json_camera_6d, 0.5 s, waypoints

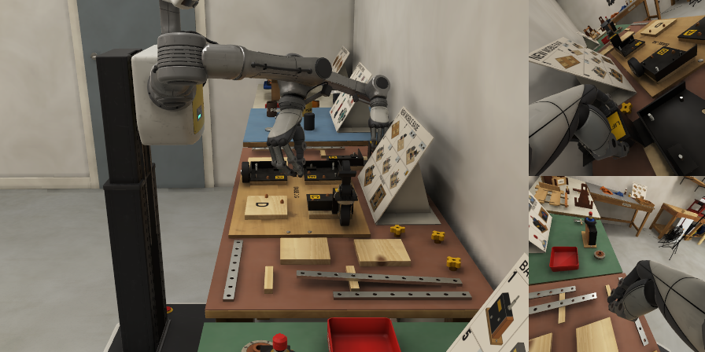R 81 -14 1370, 30 92 26, -64 39 -66, 0, tips 18 45 134, 26 55 136, 6 56 134, -11 55 131. L 416 -115 2151, -1 94 33, 3 -33 94, 46, tips 13 -17 134, 25 -86 135, 6 -72 136, -11 -82 131. Base. Camera 1508, -2 -95 -33
{"right": {"position": [0.081, -0.014, 1.370], "rotation": [0.706, -0.025, -0.707, -0.643, 0.394, -0.656], "gripper": 0.000, "thumb": [0.018, 0.045, 0.134], "index": [0.026, 0.055, 0.136], "middle": [0.006, 0.056, 0.134], "ring": [-0.011, 0.055, 0.131]}, "left": {"position": [0.416, -0.115, 2.151], "rotation": [-0.999, -0.021, 0.025, 0.030, -0.329, 0.944], "gripper": 0.046, "thumb": [0.013, -0.017, 0.134], "index": [0.025, -0.086, 0.135], "middle": [0.006, -0.072, 0.136], "ring": [-0.011, -0.082, 0.131]}, "base": [0.000, 0.000, 0.000]}

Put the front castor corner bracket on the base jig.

{"right": {"position": [0.081, -0.014, 1.370], "rotation": [0.706, -0.026, -0.707, -0.643, 0.394, -0.656], "gripper": 0.000, "thumb": [0.018, 0.046, 0.132], "index": [0.025, 0.053, 0.135], "middle": [0.006, 0.056, 0.134], "ring": [-0.011, 0.054, 0.131]}, "left": {"position": [0.416, -0.130, 2.145], "rotation": [-0.999, -0.024, 0.023, 0.030, -0.327, 0.945], "gripper": 0.023, "thumb": [0.015, -0.050, 0.126], "index": [0.024, -0.068, 0.133], "middle": [0.006, -0.059, 0.131], "ring": [-0.011, -0.075, 0.130]}, "base": [0.000, 0.000, 0.000]}
